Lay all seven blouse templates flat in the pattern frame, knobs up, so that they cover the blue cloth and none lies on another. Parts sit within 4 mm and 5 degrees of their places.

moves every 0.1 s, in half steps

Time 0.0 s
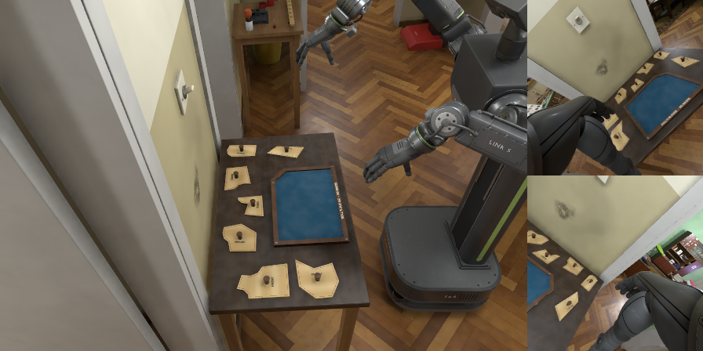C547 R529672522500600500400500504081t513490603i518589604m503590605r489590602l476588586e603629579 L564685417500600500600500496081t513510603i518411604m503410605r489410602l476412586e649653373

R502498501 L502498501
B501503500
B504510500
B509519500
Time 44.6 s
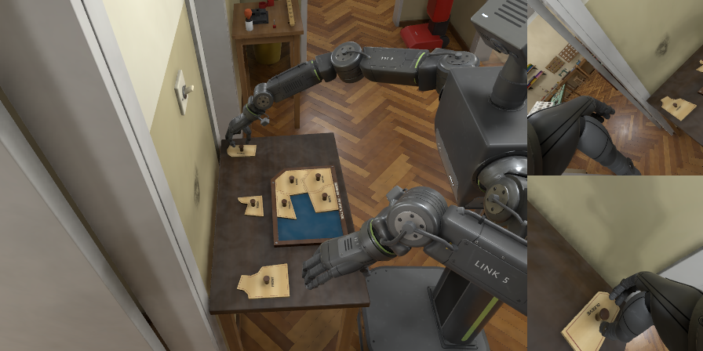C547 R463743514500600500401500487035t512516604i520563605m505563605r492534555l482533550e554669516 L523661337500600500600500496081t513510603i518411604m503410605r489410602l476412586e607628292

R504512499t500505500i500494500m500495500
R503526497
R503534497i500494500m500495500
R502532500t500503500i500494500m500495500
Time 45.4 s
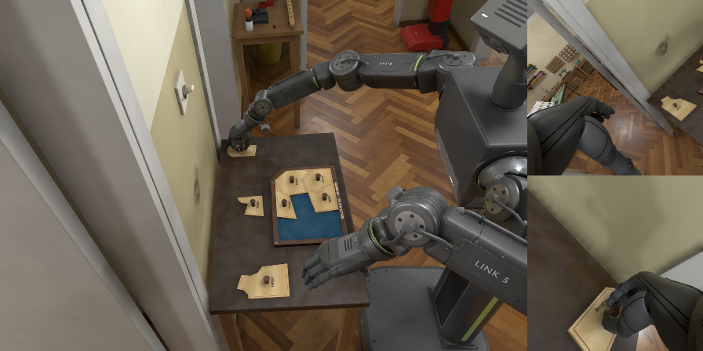C547 R463750514500600500401500487014t513524604i520549606m505551605r492534555l482533550e554674513 L523661337500600500600500496081t513510603i518411604m503410605r489410602l476412586e607628292

Ri500494500m500495500
R502496501t500504500i500494499m500495499
R504484499500498500500t500500501i499496499m500495500
R510468491500494500500t500502499m500499499
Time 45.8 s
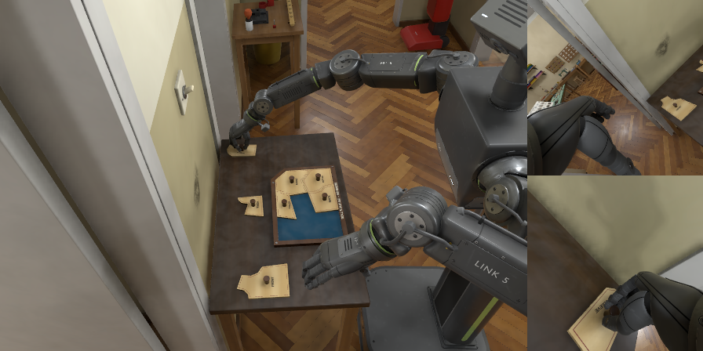C547 R463748514500600500401500486009t512524605i520544606m505547606r492534555l482533550e554674513 L523661337500600500600500496081t513510603i518411604m503410605r489410602l476412586e607628292

R530446464500474500500t500503499r500500499
R554434433500450500500l500500499
R575436405500428500500
R590448387500414498500r500500499e541474548
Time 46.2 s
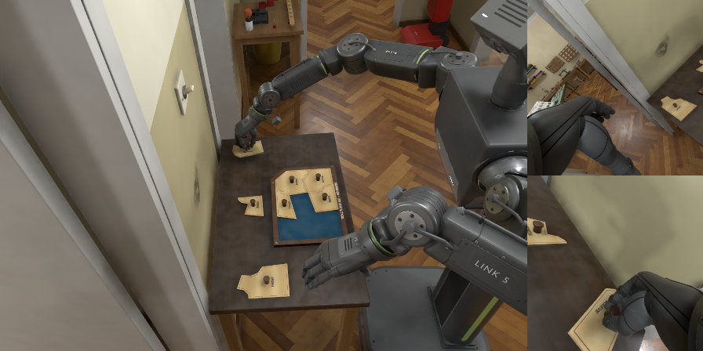C547 R472739502500600501409500458008t512525604i520544606m505548605r492534554l482533549e559666523 L523661337500600500600500496081t513510603i518411604m503410605r489410602l476412586e607628292

R595468378500408498500e528490530
R594484374498406499500e514502513
R596496373498404499500
R596498373498404499500
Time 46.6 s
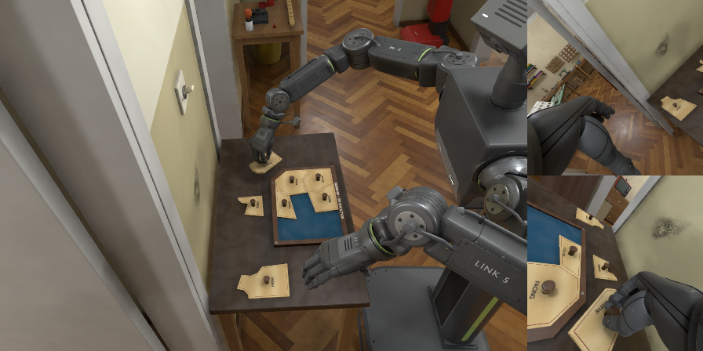C547 R488736481500600501446501416008t512525604i520544606m505548605r492534554l482533549e564665527 L523661337500600500600500496081t513510603i518411604m503410605r489410602l476412586e607628292

R596498373498404499500
R598498373498404499500
R596498373498404499500e464510462
R595504378500406498500
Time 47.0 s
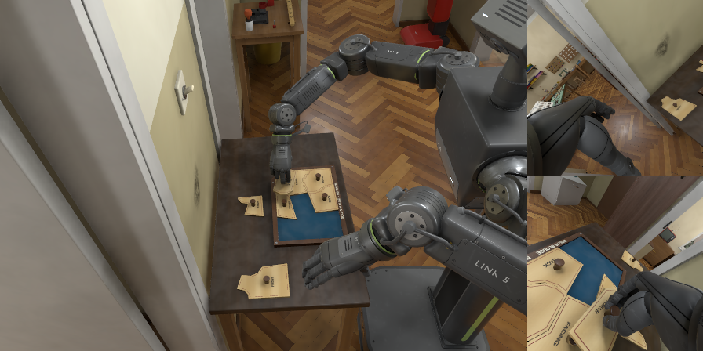C547 R505736459499600501499501400008t512525604i520544606m505548605r492534554l482533549e561668523 L523661337500600500600500496081t513510603i518411604m503410605r489410602l476412586e607628292

R581518395500420498500
R566536416500436498500
R543544448498460499500
R523540476
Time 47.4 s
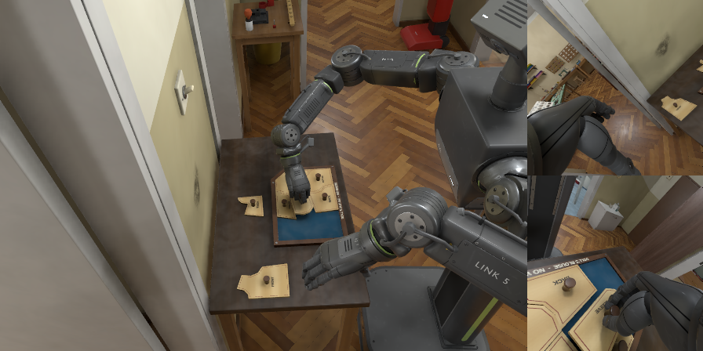C547 R515742445500600500534500406008t512525604i520544606m505548605r492534554l482533549e554671515 L523661336500600500600500496081t513510603i518411604m503410605r489410602l476412586e607628292

R509526494
R502512501
hold
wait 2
R504502501501500498500
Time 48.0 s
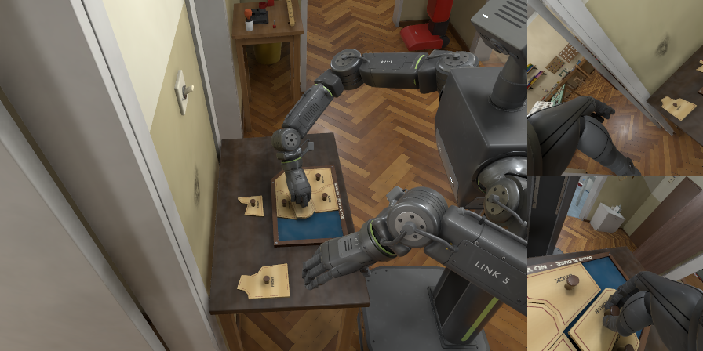C547 R515744445500600500535500406008t512525604i520544606m505548605r492534554l482533549e554674514 L523661336500600500600500496081t513510603i518411604m503410605r489410602l476412586e607628292

R506504501501502496500
R506506501
R502506500
R502510500
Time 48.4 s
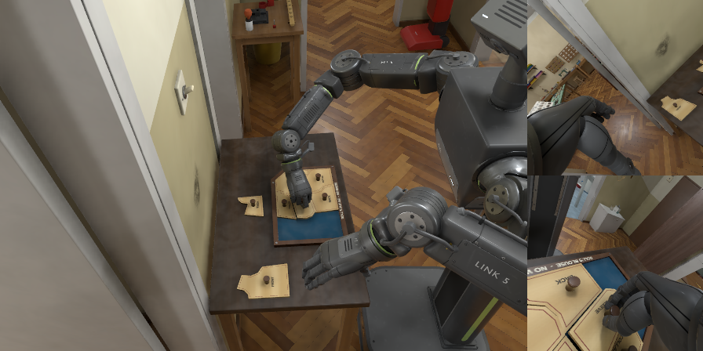C547 R516745445502600500534500406008t512525604i520544606m505548605r492534554l482533549e554674513 L523661336500600500600500496081t513510603i518411604m503410605r489410602l476412586e607628292

R502512501
R501510504
R499506506
R499504504
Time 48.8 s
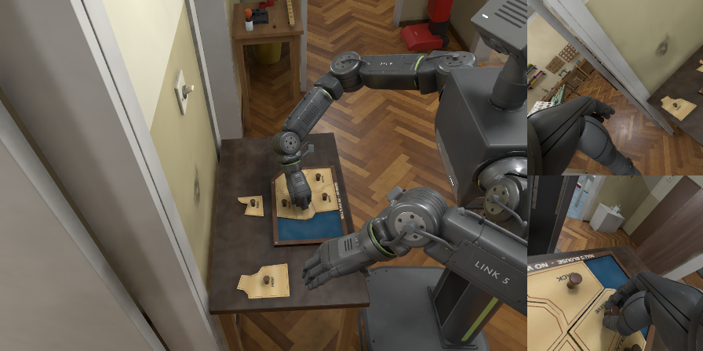C547 R515747445502600500534499406008t512525604i520544606m505548605r492534554l482533549e554675513 L523661336500600500600500496081t513510603i518411604m503410605r489410602l476412586e607628292

R501504504
hold
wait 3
R502500501i500499500m500499500
R502502500t500501500i500499500
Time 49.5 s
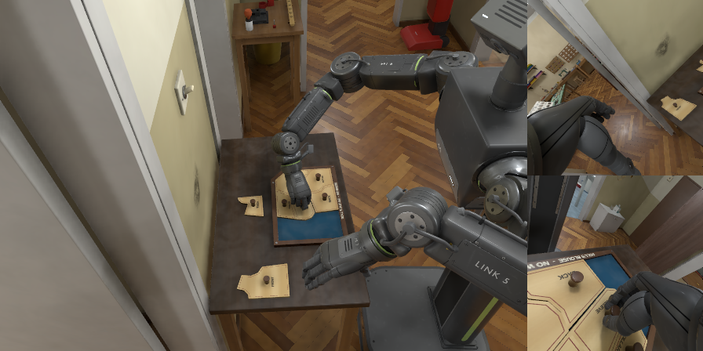C547 R515748446502600500534500406008t512525604i520544606m505548605r492534554l482533549e554676513 L523661336500600500600500496081t513510603i518411604m503410605r489410602l476412586e607628292

Rt500499500i500501500m500501500
Rt500498500i500502500
R502496501t500498500i500503500m500502500
R502492501t500497500i500503500m500503500
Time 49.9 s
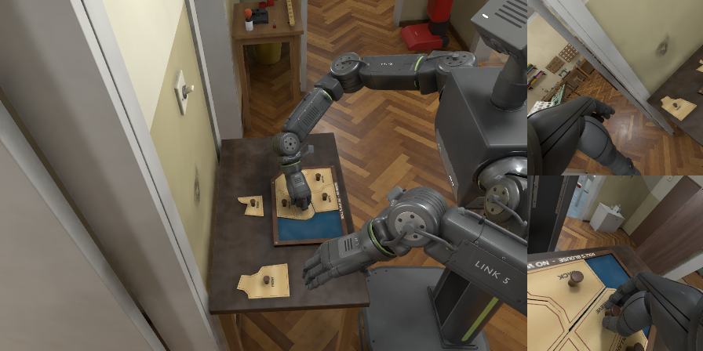C547 R515748446502600500534500406011t512523605i520545606m505549605r492534554l482533549e554676513 L523661336500600500600500496081t513510603i518411604m503410605r489410602l476412586e607628292

R502482501t500494500i500507500m500507500
R502472500t500490500i500516500m500512500r500500501l500500501e497478505
R500464498t500493500e495476503
R498464490500504502500t500497500r500500501
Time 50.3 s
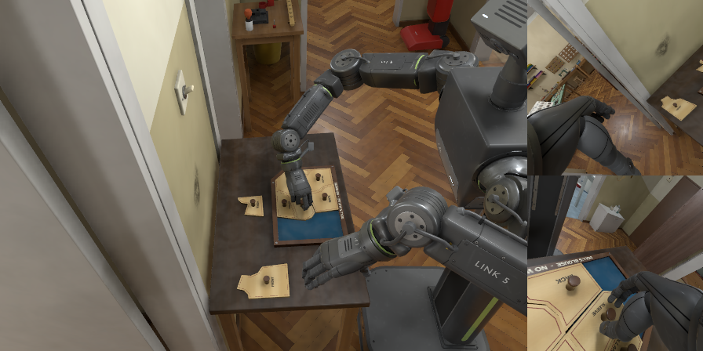C547 R515744445502600500534500406032t512515605i520559606m505560605r492534554l482533549e554673514 L523661337500600500600500496081t513510603i518411604m503410605r489410602l476412586e607628292

R484474461500520502500t501501500r500500501
R467486426500538502500m500501500
R452496390500554502500
R443498370499564502500e453492419
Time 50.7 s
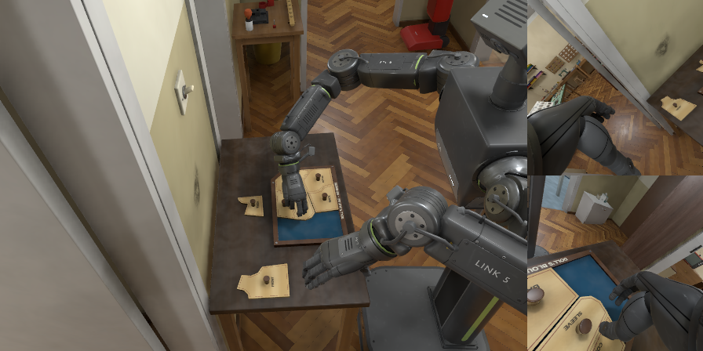C547 R510741435501600501517501401034t513516605i520562606m505562605r492534555l482533550e550672509 L523661337500600500600500496081t513510603i518411604m503410605r489410602l476412586e607628292

R438498359499570502500e449480401
R438498357499570502500e449470387
R438498357499572502500
R438498357499572504500
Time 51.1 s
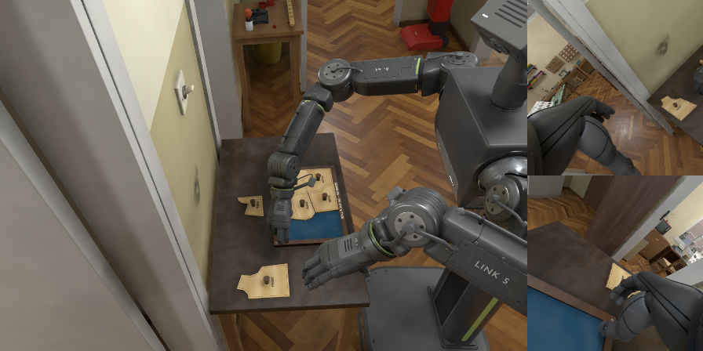C547 R499741410502600501475501403034t513516605i520562606m505562605r492534555l482533550e541668490 L523661336500600500600500496081t513510603i518411604m503410605r489410602l476412586e607628292

R438498357499570504500
R441500362499566504500e494504341
R452506390499554502500e509528370
R467512424499540502500e518540407
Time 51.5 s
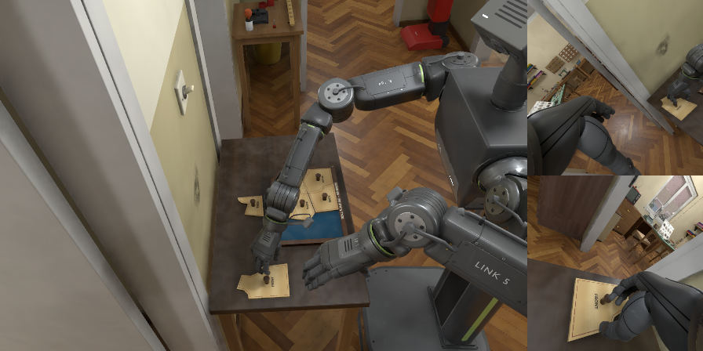C547 R489742387501600501440501420034t513516605i520562606m505562605r492534555l482533550e539667464 L523661336500600500600500496081t513510603i518411604m503410605r489410602l476412586e607628292

R482510461499522502500e514532447
hold
hold
R502500501
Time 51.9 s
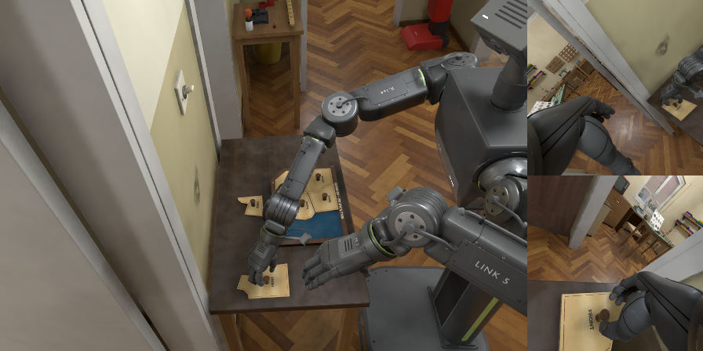C547 R486743382501600500433501426034t513516605i520562606m505562605r492534555l482533550e540671457 L523661336500600500600500496081t513510603i518411604m503410605r489410602l476412586e607628292

hold
hold
hold
R503512503t500505500i500494500m500495500e505518497
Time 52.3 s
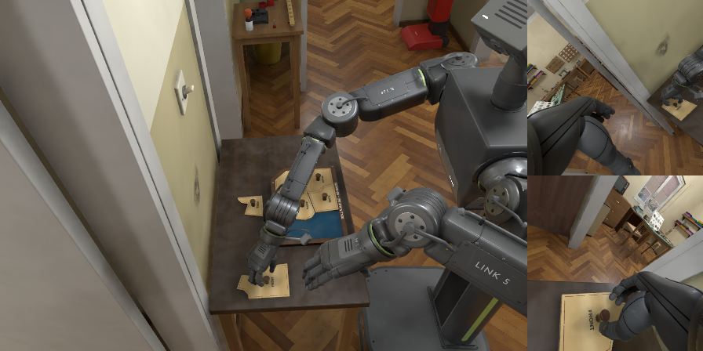C547 R486743381501600500433500426034t513516605i520562606m505562605r492534555l482533550e540671457 L523661336500600500600500496081t513510603i518411604m503410605r489410602l476412586e607628292

R503526503e511534493
R503534503t500505500i500493500m500495500e514542490
R503532503t500505500i500493500m500495500e514538490
R504520501t500504500i500493500m500495500e511526493
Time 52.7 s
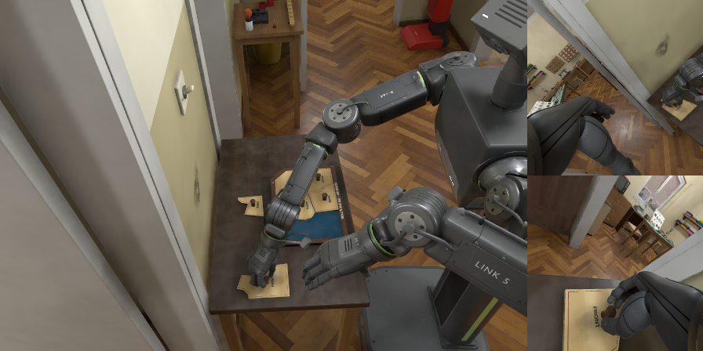C547 R486748382501600500433501426021t513522605i520554606m505556605r492534555l482533550e542677456 L523661336500600500600500496081t513510603i518411604m503410605r489410602l476412586e607628292

R502508501500502502500t500504500i500493500m500495500e507518496
R502500501t499504500i500493499m500495500
Rt499505500i500493499m500495500
Rt500505500i500494500m500495500
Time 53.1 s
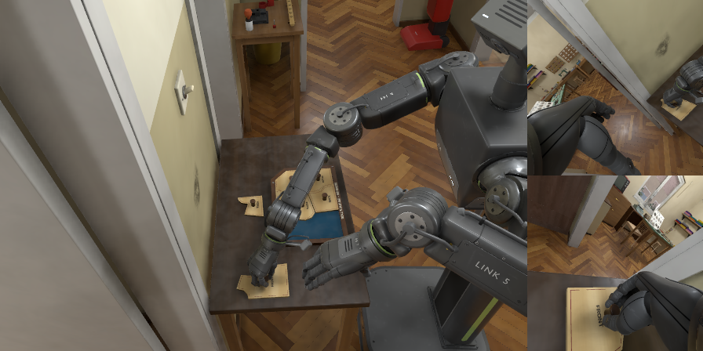C547 R486750382500600500432500426009t512526605i520546606m505550605r492534555l482533550e543679456 L523661336500600500600500496081t513510603i518411604m503410605r489410602l476412586e607628292

R503496503t501500500i499500500m500495500
R505486505t501504499i499499499m500499499
R511474510r500500499l500500499e496502524
R530464530t500505499m500501499e493508564
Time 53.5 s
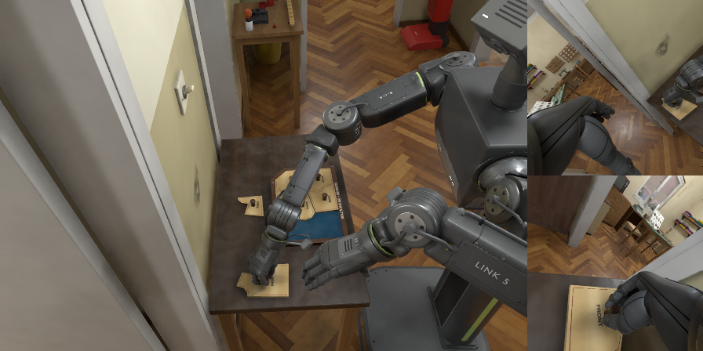C547 R487748382500600501432500426008t513527605i520546606m505549605r492534555l482533549e542678458 L523661336500600500600500496081t513510603i518411604m503410605r489410602l476412586e607628292

R551460555m500499499r500500498e494506600
R571468579
R583482595
R593494601
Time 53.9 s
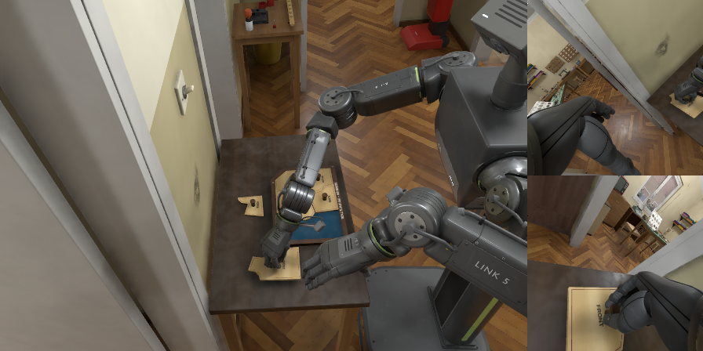C547 R497743393499600500432500427008t512527605i520546606m505549605r492534553l482533549e542679478 L523661337500600500600500496081t513510603i518411604m503410605r489410602l476412586e607628292

R595498602
R595500602
R595500602e542498613
R595502600
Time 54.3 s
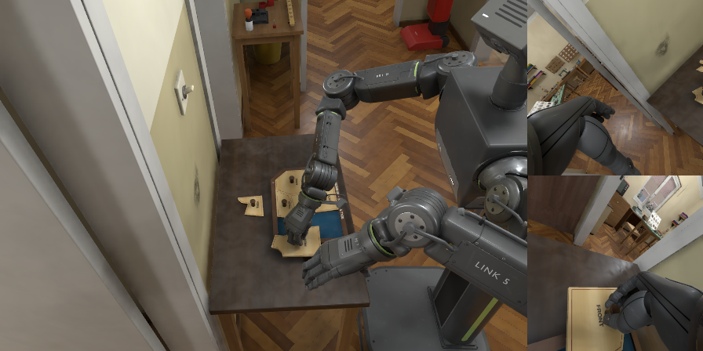C547 R513742411499600500432499427008t512527605i520546606m505549605r492534553l482533549e548680499 L523661336500600500600500496081t513510603i518411604m503410605r489410602l476412586e607628292

R590502597
R573508577
R553512555
R530510530
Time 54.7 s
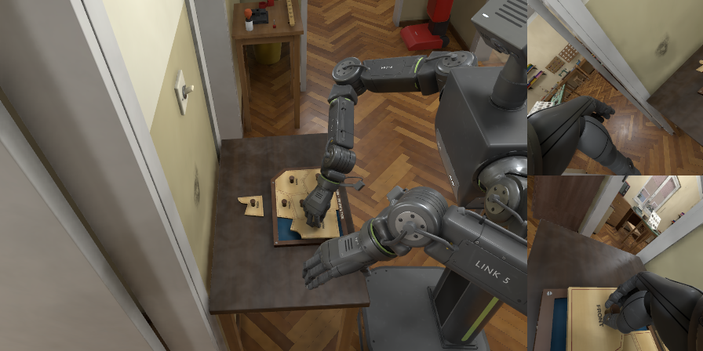C547 R526743425499600500432499427008t512527605i520546606m505549605r492534553l482533549e557680514 L523661337500600500600500496081t513510603i518411604m503410605r489410602l476412586e607628292

hold
hold
hold
hold
R502502501500498498500
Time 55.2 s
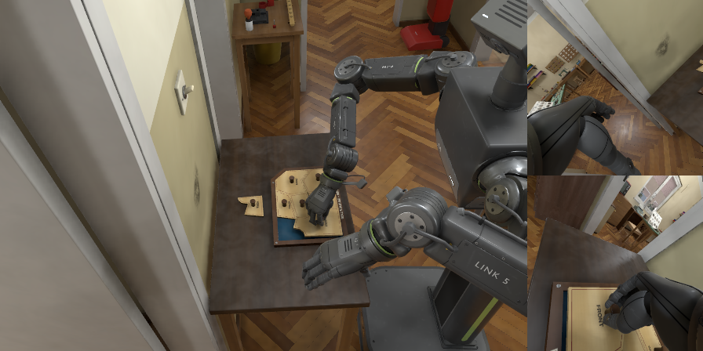C547 R527744426500600500432500426008t512527605i520546606m505549605r492534553l482533549e558681515 L523661336500600500600500496081t513510603i518411604m503410605r489410602l476412586e607628292

R504504501499496496500
R504506501
R502506501
R502510501
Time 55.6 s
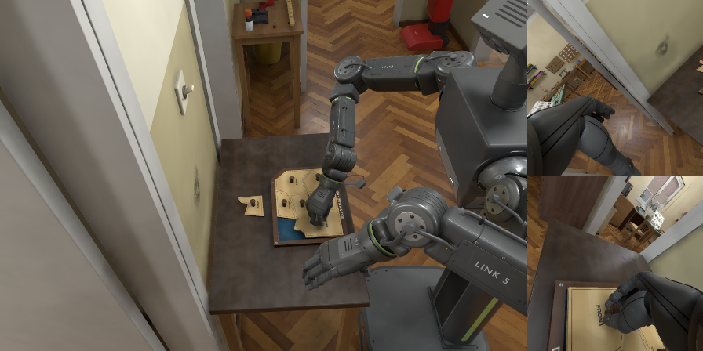C547 R528745426502600500434501425008t512527605i520546606m505549605r492534553l482533549e558680515 L523661336500600500600500496081t513510603i518411604m503410605r489410602l476412586e607628292

R502512501
R504512501
R506506501
R504504501
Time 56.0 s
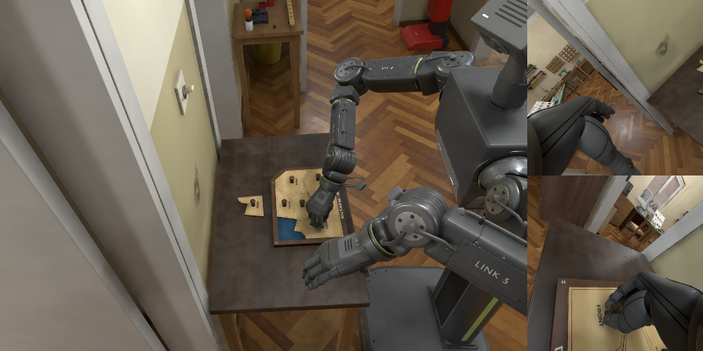C547 R528747426502600500434501425008t512527605i520546606m505549605r492534553l482533549e558682515 L523661336500600500600500496081t513510603i518411604m503410605r489410602l476412586e607628292

R504502501
R502502501
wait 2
R502502501t500501500i500499500m500499500
R500502502t499500500i500501500m500500501
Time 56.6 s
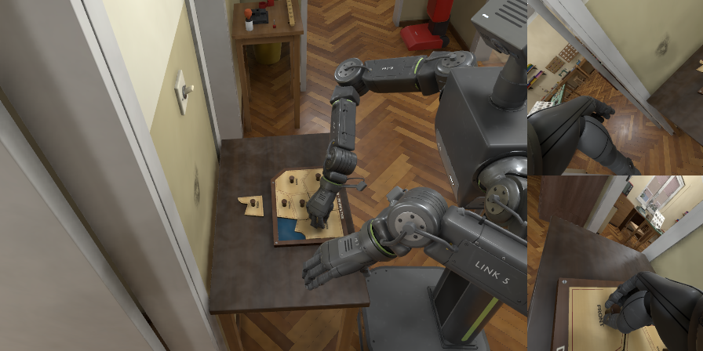C547 R528748426502600500434501425008t512527605i520546606m505550605r492534553l482533549e558682515 L523661336500600500600500496081t513510603i518411604m503410605r489410602l476412586e607628292

Rt500499500m500501500
Rt500498500i500502500m500502500
R502498501t500498500i500503500m500503500
R502494501t500497500i500503500m500503500
R502484501t500492500i500512500m500508500r500500501l500500501
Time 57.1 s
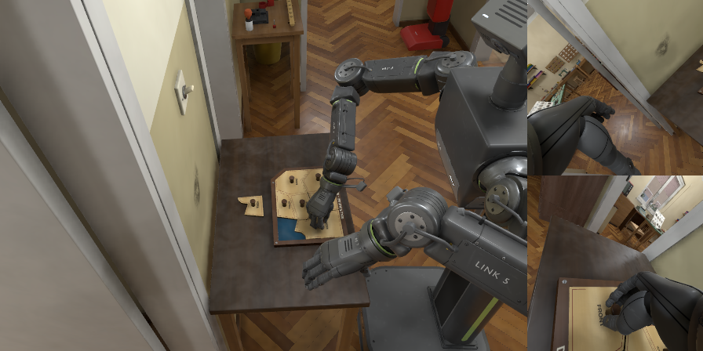C547 R528748426502600500434501425014t512525605i520549606m505553605r492534553l482533549e558682515 L523661336500600500600500496081t513510603i518411604m503410605r489410602l476412586e607628292

R500472502t501490500i500514500m500511500
R500464502t501493500m500508500r500500502
R493462506500506502500e493476506
R469474516500528502500
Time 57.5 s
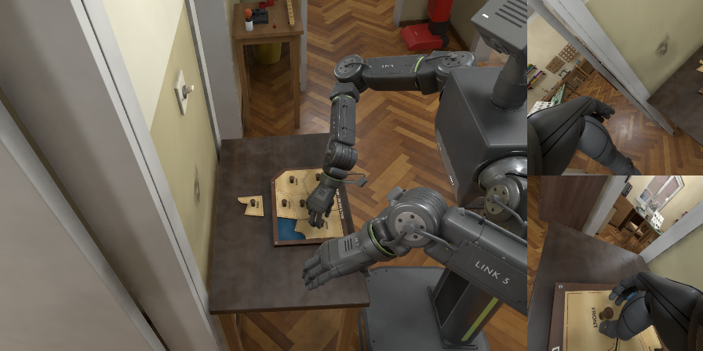C547 R528743426501600500433501426034t513516605i520562606m505562605r492534555l482533550e558679516 L523661336500600500600500496081t513510603i518411604m503410605r489410602l476412586e607628292

R439486529500554502500
R412496542500578502500
R395498551500592502500e492522475
R386500555500600502500e482520461
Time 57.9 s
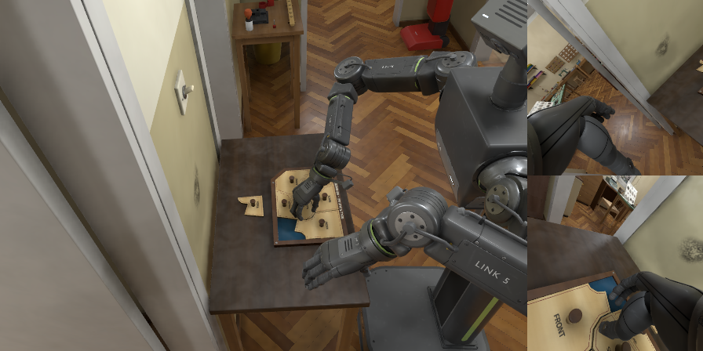C547 R514741432501600500410501457034t513516605i520563606m505563605r492534555l482533550e557681514 L523661336500600500600500496081t513510603i518411604m503410605r489410602l476412586e607628292

R384498555500604502500e475520450
R384500555500604502500e464510439
R386500555502604501500e449482428
R384500555502604501500e438456414
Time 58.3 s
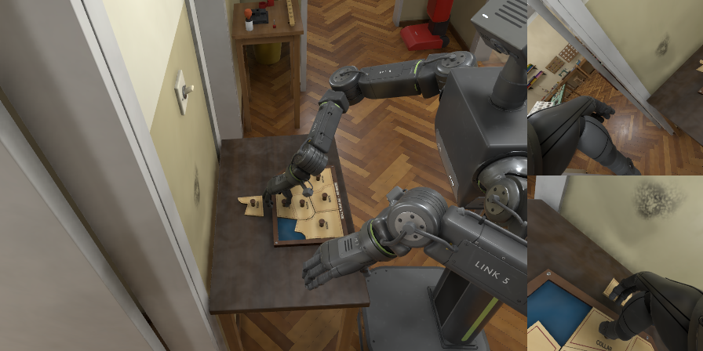C547 R494741442501600499402501518035t513516605i520563606m505563605r492534555l482533550e552683505 L523661336500600500600500496081t513510603i518411604m503410605r489410602l476412586e607628292

R389502552502600501500e440444406
R412506542503580503500e451454409
R440510531503556503500e468470428
R467508518501530504500e483486457
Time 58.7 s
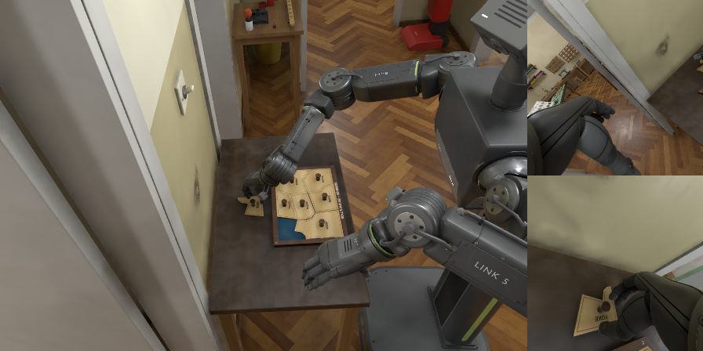C547 R478743449501600500422501563035t513516605i520563606m505563605r492534555l482533550e543675490 L522661336500600500600500496081t513510603i518411604m503410605r489410602l476412586e607628292

hold
hold
R502498501500500500500
hold
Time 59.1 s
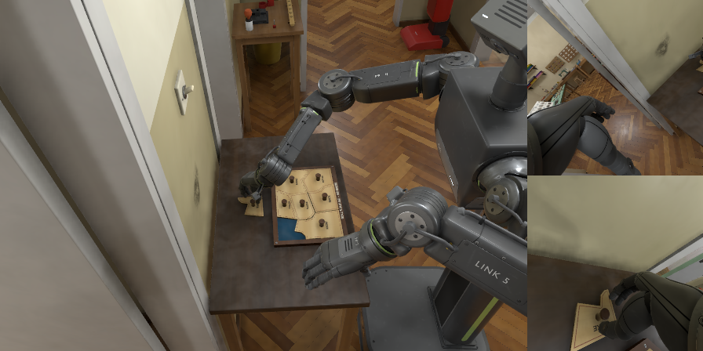C547 R476743450500600500426500567035t513516605i520563606m505563605r492534555l482533550e542674488 L523661336500600500600500496081t513510603i518411604m503410605r489410602l476412586e607628292

hold
R500512500t500506500i500496500m500497500e497498488
R500524502t500508500i500494500m500495500
R500532502t500508500i500494500m500495500
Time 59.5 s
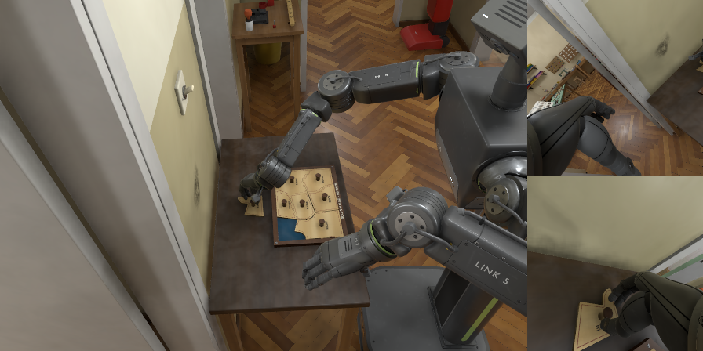C547 R475746450500600500426500567025t513522605i520558606m505559606r492534555l482533550e542674487 L523661336500600500600500496081t513510603i518411604m503410605r489410602l476412586e607628292

R502530501t500506500i500494500m500494500
R502520501t500506500i500494500m500495500
Rt500506500i500494500m500494500
Rt500506500i499494500m500494500
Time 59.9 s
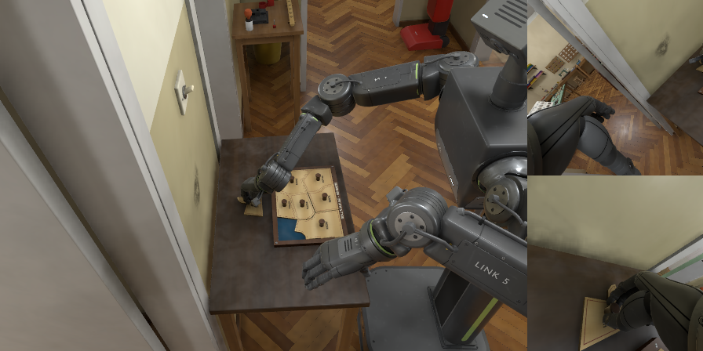C547 R475749450500600500426500567011t513529605i520551606m505552606r492534555l482533550e542676485 L523661336500600500600500496081t513510603i518411604m503410605r489410602l476412586e607628292

Rt500507500i499494500m500494500
Rt500503499i500496499m500498499
R502496501t500505498i500498499r500500499
R504486499500496500500l501500499
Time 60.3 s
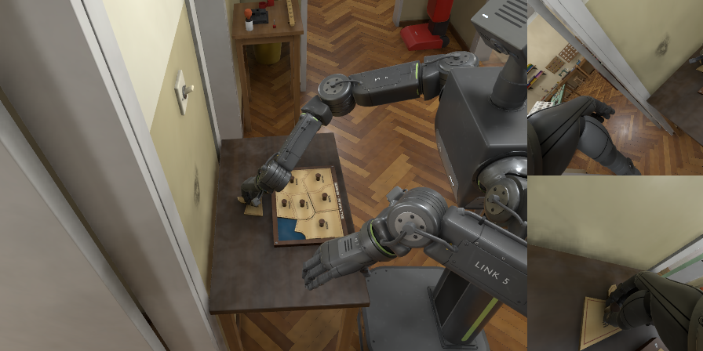C547 R475749450500600500426500567008t513530605i521549606m505551606r492534555l482533550e542676485 L523661336500600500600500496081t513510603i518411604m503410605r489410602l476412586e607628292

R507468496500486500500r500500498
R514448490500462500500
R521434485500436500500
R528438479500416500500e515450577
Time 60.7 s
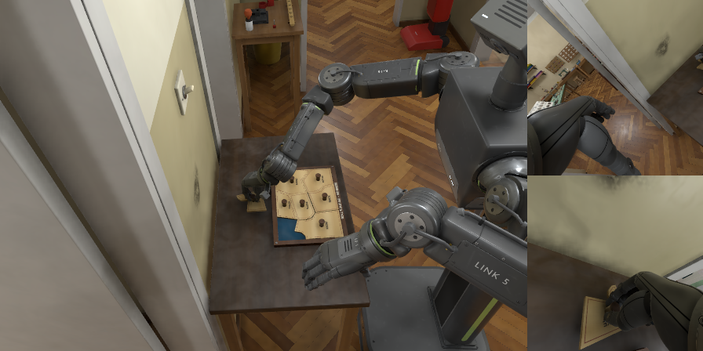C547 R478741448500600500412500547008t513530605i521550606m505551606r492534553l483533549e543671492 L523661336500600500600500496081t513510603i518411604m503410605r489410602l476412586e607628292

R533450473500404500500e518454572
R535470473500400500500e520462563
R534486471498400499500e519474551
R533496473498400499500e516478539
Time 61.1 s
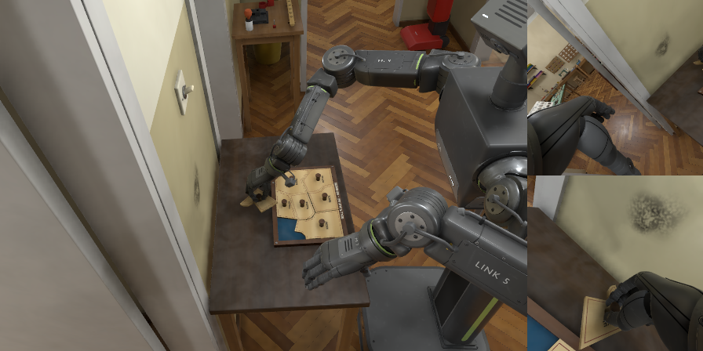C547 R483736443500600501401500490008t513530605i521550606m505551606r492534553l483533549e546664503 L523661336500600500600500496081t513510603i518411604m503410605r489410602l476412586e607628292

R532500471498400499500e511478526
R533498473498400500500e503468514
R534500471498400500500e496468499
R531496474498402500500e494478493
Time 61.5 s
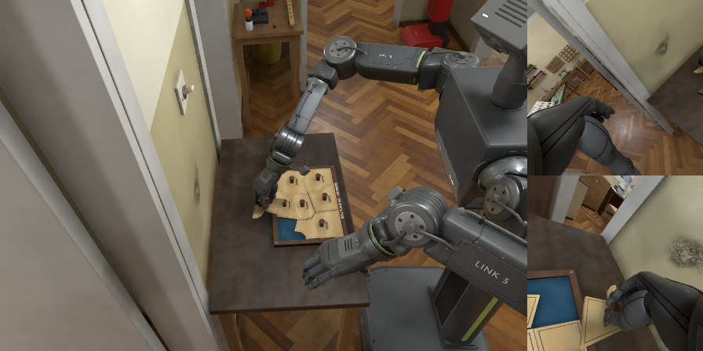C547 R489736438501600501424501435008t513530605i521550606m505551606r492534553l483533549e547660507 L523661336500600500600500496081t513510603i518411604m503410605r489410602l476412586e607628292

R528496472498404500500
R528496472498404500500
R530498470498402500500
R532498471498400499500
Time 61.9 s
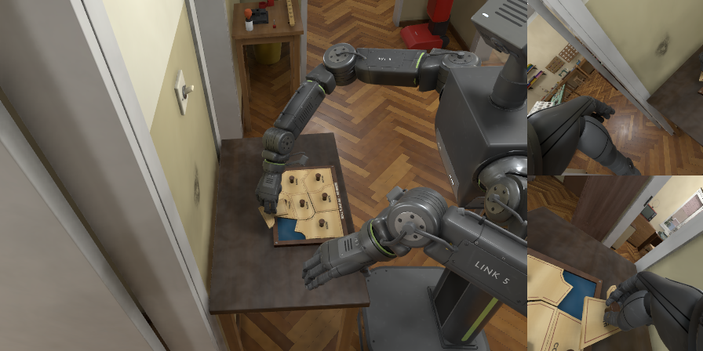C547 R493736433500600501472501404008t513530605i521550606m505551606r492534553l483533549e547664505 L523661336500600500600500496081t513510603i518411604m503410605r489410602l476412586e607628292

R532498471498398499500
R534500471498400500500e481538439
R532502471498400500500e475522424
R532516471498402500500e474516410
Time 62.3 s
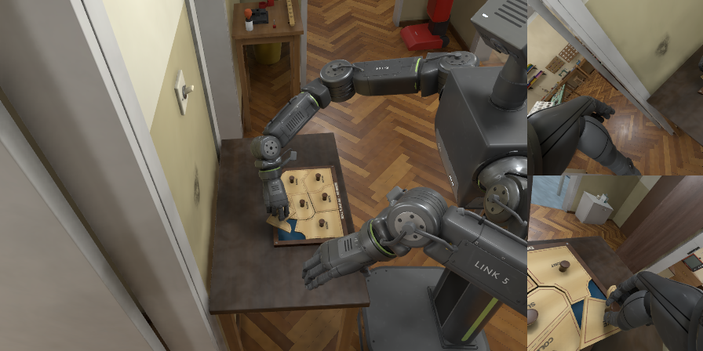C547 R499736427500600500531500405008t513530605i521550606m505551606r492534553l483533549e544671496 L523661336500600500600500496081t513510603i518411604m503410605r489410602l476412586e607628292

R531532474500404500500e477520397
R526542479500422500500e485524405
R519542485500444500500e493522421
R513528493500470500500e496510451
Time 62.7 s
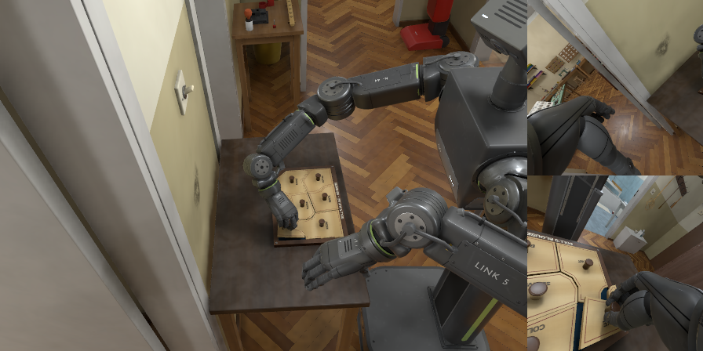C547 R503743424501600500569499428008t513530605i521550606m505551606r492534553l483533549e541675481 L523661336500600500600500496081t513510603i518411604m503410605r489410602l476412586e607628292

hold
hold
hold
hold
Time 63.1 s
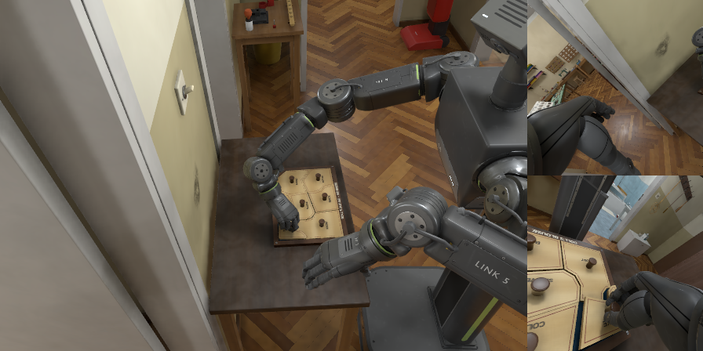C547 R503744423500600500571500430008t513530605i521550606m505551606r492534553l483533549e541675478 L523661336500600500600500496081t513510603i518411604m503410605r489410602l476412586e607628292

R499502504500496498500
R496504509497494495500
R496506509
R499506506
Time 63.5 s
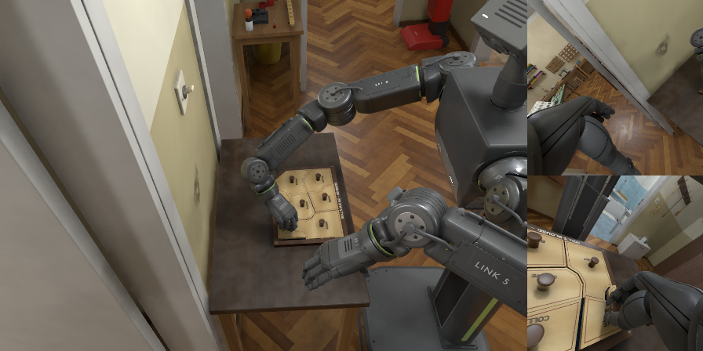C547 R502745424503600499573497432008t513530605i521550606m505551606r492534553l483533549e541676475 L523661336500600500600500496081t513510603i518411604m503410605r489410602l476412586e607628292

R502508501
R502512501
R502512501
R502510501
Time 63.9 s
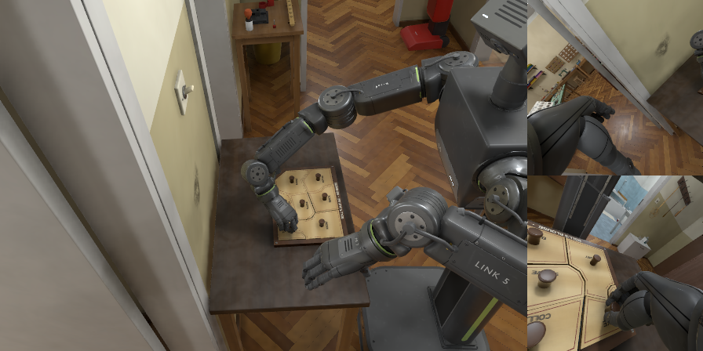C547 R502747424503600498573497432008t513530605i521550606m505551606r492534553l483533549e541678474 L523661336500600500600500496081t513510603i518411604m503410605r489410602l476412586e607628292

hold
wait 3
R503500503t501502499
R503502503t500501500i500499500m500499500
Rt500499500i500501500m500501500
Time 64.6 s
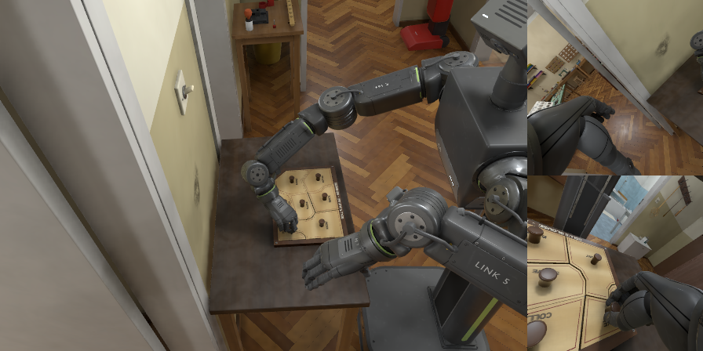C547 R502748424503600498573497432008t513530605i521550606m505551606r492534553l483533549e541678473 L523661336500600500600500496081t513510603i518411604m503410605r489410602l476412586e607628292

Rt500499500i500502500m500502500
R502498501t500498500i500503500m500502500
R502494501t500497500i500503500m500503500
R502484501t500492500i500505500m500505500
R504472501t500488500i500509500m500510500r500500501l500500501
